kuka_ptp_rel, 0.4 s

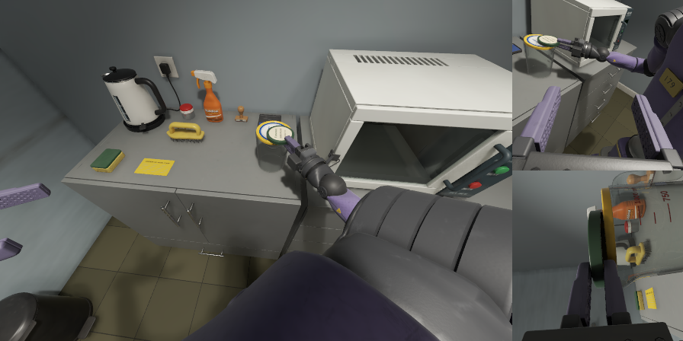R joints -30 24 28 117 -139 2 -97, 329 -362 1024, 98 -19 1, 1 -1 -100, 12. L joints 36 39 -7 103 -48 88 -43, 305 100 1189, -21 -98 -7, -97 20 15, 68. Torso joints 441. Camera 90 -48 1359, 49 -40 -77, -63 -78 0

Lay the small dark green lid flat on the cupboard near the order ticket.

R: PTP_REL {A1 0.11, A2 -0.32, A3 0.33, A4 0.59, A5 -0.07, A6 0.79, A7 -0.04}
R: GRIP(8.8)
